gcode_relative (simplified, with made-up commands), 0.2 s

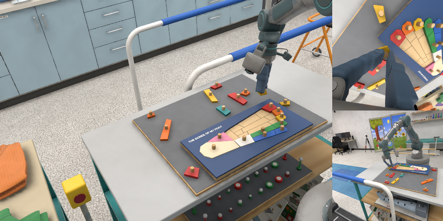R 543 -169 884, -10 20 -97, -48 85 22, 11. Base. Camera -133 571 1508, 73 -36 -58, -51 -85 -11

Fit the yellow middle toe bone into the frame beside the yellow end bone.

G91 G1 X-49.1 Y25.0 Z0.0 A-0.2 B-0.1 C6.4 S8.2
